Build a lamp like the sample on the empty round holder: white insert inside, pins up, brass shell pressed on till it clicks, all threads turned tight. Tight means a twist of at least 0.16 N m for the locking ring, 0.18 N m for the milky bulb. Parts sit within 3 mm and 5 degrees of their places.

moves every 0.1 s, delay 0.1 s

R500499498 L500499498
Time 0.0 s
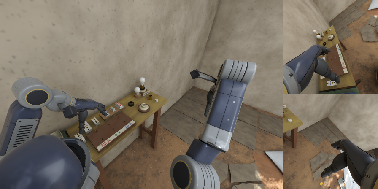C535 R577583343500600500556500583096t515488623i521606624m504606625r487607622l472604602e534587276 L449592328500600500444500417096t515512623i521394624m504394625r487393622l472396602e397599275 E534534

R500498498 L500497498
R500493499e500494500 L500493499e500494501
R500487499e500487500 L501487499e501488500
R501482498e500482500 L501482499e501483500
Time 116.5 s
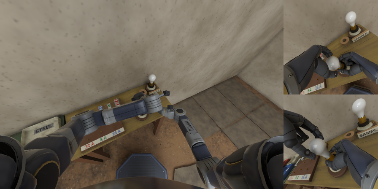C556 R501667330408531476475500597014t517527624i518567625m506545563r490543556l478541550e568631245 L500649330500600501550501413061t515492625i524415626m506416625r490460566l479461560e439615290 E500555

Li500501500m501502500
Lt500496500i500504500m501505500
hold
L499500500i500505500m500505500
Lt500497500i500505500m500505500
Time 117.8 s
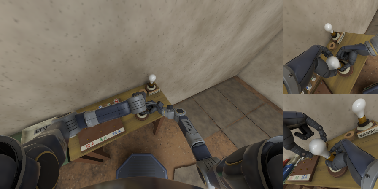C556 R502667330408531476475500597014t517527624i518567625m506545563r490543556l478541550e568631245 L501649331499600500491500400048t515487624i524423626m506423625r490460564l479461558e420611287 E500555

L501500499500548500500t501482497r500500497l500500498
L501500498500545499500r500500497l500500498
L500500498499541499500
L500501499499539500500r500499497l500499498
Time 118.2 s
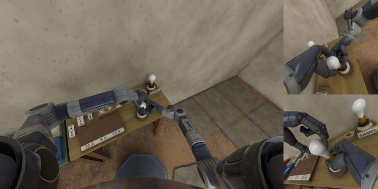C556 R502667330408531476475500597014t517527624i518566625m506545563r490543556l478541550e568631245 L501649330499600500422500438048t515486624i524423626m506423625r490460560l479461555e406597290 E500555

L501500499499538500500
L501500499499538500500
L501500499499540500500i499511498r499499499l500499498
L501500499500543500500
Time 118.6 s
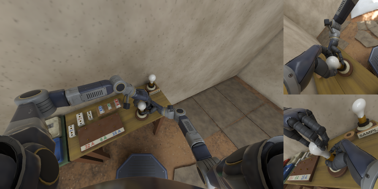C556 R501667330408531476475500597014t517527624i518567625m506545563r490543556l478541550e568631245 L501649330499600500400499491048t515486624i524423626m506423625r491459557l479460553e406587297 E500555

L500500499500546500500
L500500498500547500500i499510498r500499499e537493523
L500500499500548500500
L500500499500548500500
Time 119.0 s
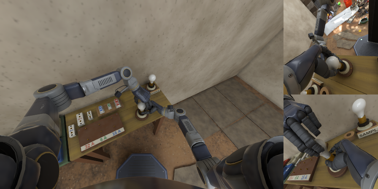C556 R501667330408531476475500597014t517527624i518566625m506545563r490543556l478541550e568631245 L501649330500600500417500556048t515487624i524424625m506424625r490458557l478459551e419587305 E500555

L500499499500541500500e541488516
L500499499500531501500
L500499499500518501500
hold
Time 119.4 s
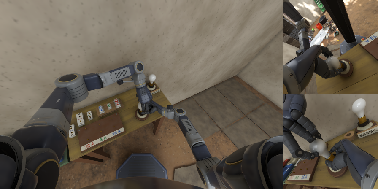C556 R501667330408531476475500597014t517527624i518566625m506545563r490543556l478541550e568631244 L501649330500600500465500594048t516487624i524424625m506424625r490458556l478459551e436582312 E500555

L500499499500501500500
hold
Lt499484498i499508499m500507498r500499500
Lt500493500i500503500m500503500
Lt500501500i500499500m500499500r500501500
Lt500502500i500498500m500498500r500501500
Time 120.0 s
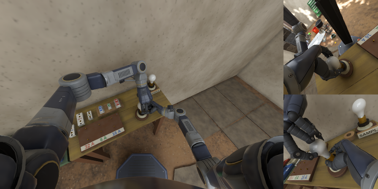C556 R501667330408531476475500597014t517527624i518567625m506545563r490543556l478541550e568631244 L501649329500600500470500595049t516488624i524424626m506424625r490457556l478459551e438582312 E500555

Lt500502500i500497500m500497500
L500499500500491500500t500503500i500496500m500496500
L500499500500479500500t500505500i500493500m500493500r500500503l500500502
L499500500500467500500t499502500r500501504l500501503e467507490
L499501500500458500500t499499500r500503504l501502506
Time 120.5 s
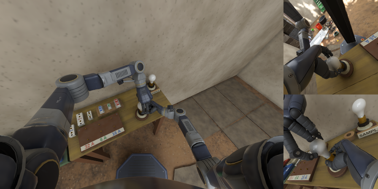C556 R501667330408530476475500597014t517527624i518567625m506545563r490543556l478541550e568631245 L501649330499600500456500590058t516492625i524419626m506419625r490458557l478459551e433583311 E500555

L500500500500453500500r500501506l500501504e456510480
L500499500501452499500l500500503
L500499500501454499500l500500502e463504478
L501500500500455500500r500500502
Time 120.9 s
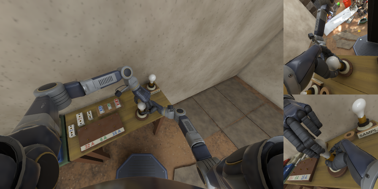C556 R502667330408531476475500597014t517527624i518567625m506545563r490543556l478541550e568631245 L501649330499600500413499549061t515492625i524415626m506416625r490460563l478460556e415587303 E500555

L500500500500457500500l500500502
L500500499500459500500e486519479
L501500499500460500500l501500501e495535474
L501500500500459500500
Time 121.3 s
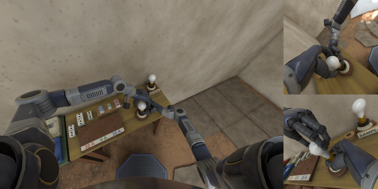C556 R502667330408531476475500597014t517527624i518567625m506545563r490543556l478541550e568631245 L501649330499600500403499477061t515491625i524415626m506416625r490460566l478460559e405590295 E500555

Rt501538483i504462481 L500500501501458500500
L500500501501455500500
L500500501500453500500
L499501500500452501500e538530494
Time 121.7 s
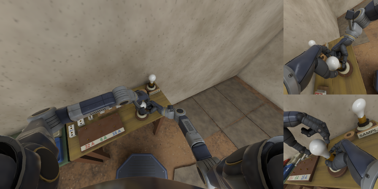C556 R502667330408531476475500597014t518527624i517567625m506545563r490543556l478541550e568631245 L501649330500600500436500423061t515491625i524415626m506415625r490460566l479460559e409605286 E500555

L499501500500451502500
L499501500500451501500e547515506
L499502498500452501500
L499502498499460502500
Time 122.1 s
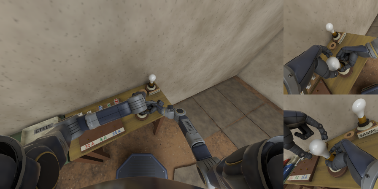C556 R502667330408531476475500597014t518527624i517567625m506545563r490543556l478541550e568631245 L501649331501600500504500400061t515491625i524415626m506415625r490460566l479460559e427616285 E500556

L499502497499470502500e530499509
L499501498500482501500
hold
hold
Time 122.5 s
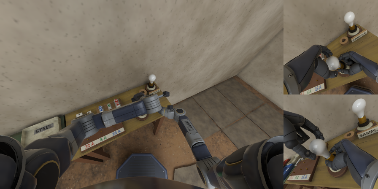C556 R501667330408531476475500597014t518527624i517567625m506545563r490543556l478541550e568631245 L500649330500600501549500413061t515491625i524415626m506415625r490460566l479460559e440617287 E500555

hold
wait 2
Lt500495500i500505500m500505500
hold
Li500505500m500505500
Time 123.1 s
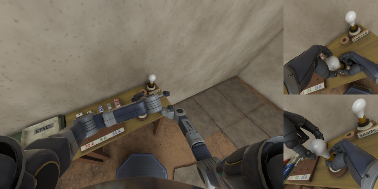C556 R501667330408531476475500597014t518527624i517567625m506545563r490543556l478541550e568631245 L500649330500600500549500413059t515491625i524416626m506416625r490460566l479460559e440617288 E500555

Lt500496500i500505500m500505500
Lt500501500i500505500m500505500
L500500500500502500500t500501500i500501500m500501500
L500500500500511500500t500493499i499502499m500503499
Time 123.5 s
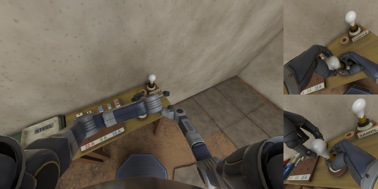C556 R501667330408531476475500597014t518527624i517567625m506545563r490543556l478541550e568631245 L500649330500600500549500413051t515488625i524422626m506422626r490460566l479460559e440617288 E500555

L500501499499523500500t501485498i499505499m500505498r500500497l500500497
L500501499499535500500t501480497i499508499m500508498e467499492
L501500500500544500500t500482497r500500497
L501500500500547500500t500482497i500510499m500509498r500500497l501500498e455489493
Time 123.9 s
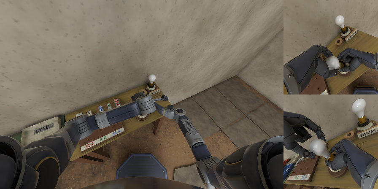C556 R501667330408531476475500597014t518527624i517567625m506545563r490543556l478541550e568631245 L500650331500600500518500402049t516486624i523422625m506422625r490460563l479460557e431617285 E500555

L501500500500548500500i500509499r500500497l501499498
L501500499500548499500r500500497l500499498e459474503
L501500499500548499500r500500497l500500498
L501501499499546500500l500500498
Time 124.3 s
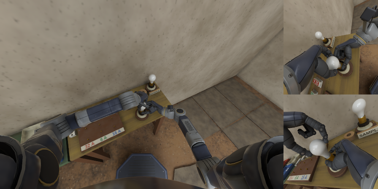C556 R502667331408531476475500597014t518527624i517567625m506545563r490543556l478541550e568631245 L501650331499600500448500414048t515486624i524423625m506423625r491460560l479460554e413609285 E500555

L500501499499543500500
L500500499499541499500r499499498l500499498
L500500499499540499500
L501500499499541500500
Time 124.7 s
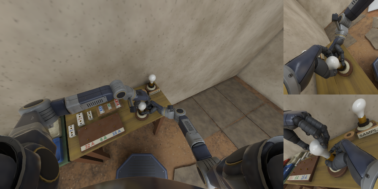C556 R502667330408531476475500597014t518527624i517567625m506545563r490543556l478541550e568631245 L501650330499600500406499465048t515486624i524423625m506422625r490460558l479459552e405593293 E500555

L501500499499544500500r500498499l500499499
L501500499499546500500
L501500499500547500500
L500500499500548500500e539490524
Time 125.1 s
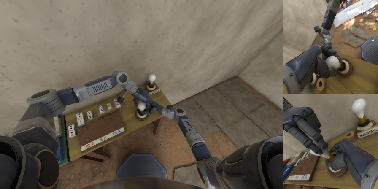C556 R502667330408531476475500597014t518527624i517566625m506545563r490543556l478541550e568631245 L501650330499600500404499530048t515486624i524423625m506423625r490458556l478458551e413590300 E500555

L500500498500549500500
L501500498500546500500
L500500499499537500500e539488515
L500500499500526500500
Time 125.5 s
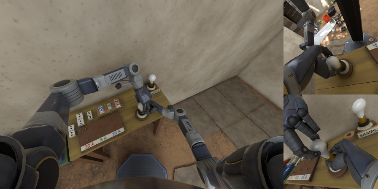C556 R501667330408531476475500597014t518527624i517566625m506545563r490543556l478541550e568631244 L501650330500600500448500585048t515487624i524423625m506423625r490458556l478458551e431586309 E500555

L500500499500513500500
L500499499500504500500
hold
hold
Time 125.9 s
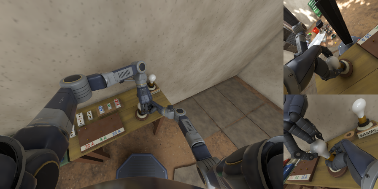C556 R501667330408531476475500597014t518527624i517566625m506545563r490543556l478541550e568631244 L500650330500600500470500595048t516487624i524423625m506423625r490458556l478458551e438583312 E500555

Lt500488499i499505499m500505499r500499500
Lt500497500i500501500m500501500r500499500
Lt500501500i500499500m500499500r500501500
L500499499500498500500t500502500i500497500m500497500r500501500
L500499499500489500500t500503500i500496500m500496500
L500500500500477500500t500504500i500493500m500494500r500500501l500500501
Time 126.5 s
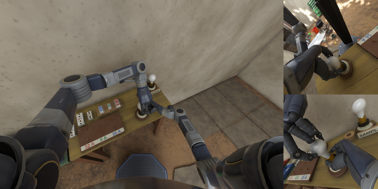C556 R501667330408531476475500597014t518527624i517567625m506545563r490543556l478541550e568631245 L501650330500600500469500595052t516489624i524422625m506422625r490458556l478458551e437584312 E500555

L500500500500465500500m500495500r500500503l500502504e466508489
L500500500500456500500t500501500r500501503l500501503
Rt499538483 L500500500500453500500t500499500r500501507l500501504
L500500500501452500500r500501505l500500503e460510476
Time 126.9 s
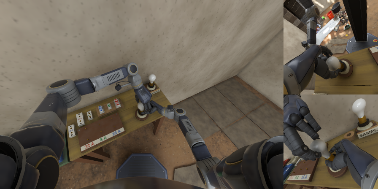C556 R501667330408531476475500597014t518527624i517567625m506545563r490543556l478541550e568631244 L501650330499600500427500569062t515493624i524415625m506416625r490459559l478459554e424587307 E500555

L500500500501453500500r500500504l500500503
L500499500500454499500r500500502e471501481
L501499500500457499500r500500502l501501503e480509480
L500500500500459500500e489517480
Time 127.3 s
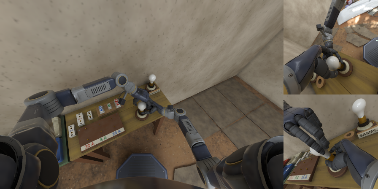C556 R502667330408531476475500597014t517527624i517567625m506545563r490543556l478541550e568631245 L501650330499600500400499503061t515492624i524415625m506415625r490460564l478459557e408590297 E500555

L501501499500459500500r500500501l501500501
L501500500500459500500l500501501
L500500500500458500500
L499500501501455501500
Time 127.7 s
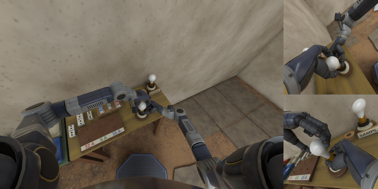C556 R502667330408531476475500597014t517527624i517567625m506545563r490543556l478541550e568631245 L501650330500600500417500444061t515492624i524415625m506415625r490460566l479460559e406599289 E500555

L500500501500452501500
L500500500500451501500
L499501500500452501500e544520502
L498502500500452502500
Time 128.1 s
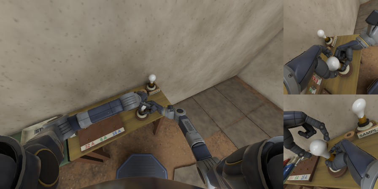C556 R502667331408531476475500597014t517527624i517567625m506545563r490543556l478541550e568631245 L501649331501600500473500404061t515492624i524415625m506415625r490460566l478461560e419614283 E500555

L499502499500454502500e545506511
L499502497500462501500
L499501498500473501500
L499501498499487501500
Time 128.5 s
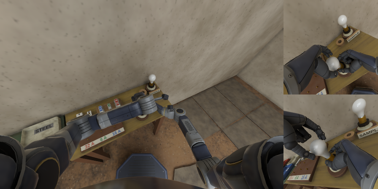C556 R501667330408531476475500597014t517527624i517567625m506545563r490543556l478541550e568631245 L500649331501600501538500408061t515492624i524415625m506415625r490460566l478461560e436617286 E500555

L500500499
hold
L500500499500500501500
hold
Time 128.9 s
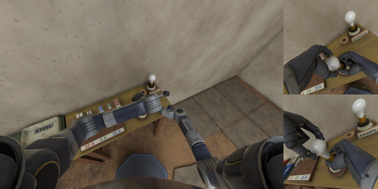C556 R501667330408531476475500597014t517527624i517567625m506545563r490543556l478541550e568631245 L500649331500600500549500413061t515492624i524415625m506415625r490460566l478461560e440617287 E500555

hold
L500500500t500494500i500505500m500505500
hold
Li500505500m500505500
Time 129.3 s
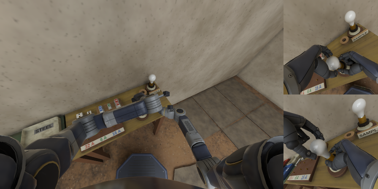C556 R501667330408531476475500597014t517527624i517567625m506545563r490543556l478541550e568631245 L500649330500600500549500413059t516490624i524416625m506416625r490460566l478461560e440617287 E500555

L499500500t499501500i500505500m500505500
Li500505500m500505500
L500500500500502500500i500505500m500505500
L500501499500511500500t500495500i499501500m500501500
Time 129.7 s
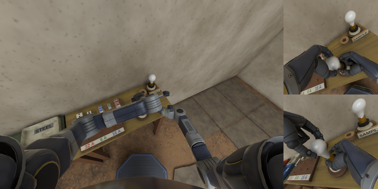C556 R501667330408531476475500597014t517527624i517567625m506545563r490543556l478541550e568631245 L500649331500600500548500413051t515489624i524423625m506423626r490460566l478461560e440617287 E500555

L501501499500522500500t501488499i499503499m500503499r500500498l501499498e479500495
L501501499499533500500t501481498i499506499m500506498r500500497
L501501500499542500500t501482498i499508499m500508498l501500497e460495491
L501501500500545499500t501481498i499510499m500509498r500500497l501500497
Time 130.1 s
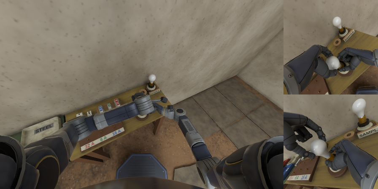C556 R501667331408531476475500597014t517527624i517567625m506545563r490543556l478541550e568631245 L500650331499600500511500401048t516486624i524423625m506423625r490460564l479460558e432617285 E500555

L501500499500546499500r500500497e458485496
L501500499500546500500l500500498
L501501499500546500500t500482497r500500497l500500498e466470510
L501501499500545500500
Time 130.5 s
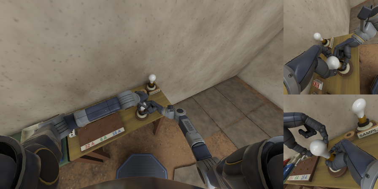C556 R502667331408531476475500597014t517527624i517566625m506545563r490543556l478541550e568631245 L501650331499600500444500417048t516486625i523423625m506423625r491460561l479461555e414610284 E500556

L501501499499544500500r500499497l500499498
L500501499499542500500
L500501499499540499500
L501501499499536499500r499499499l500499498
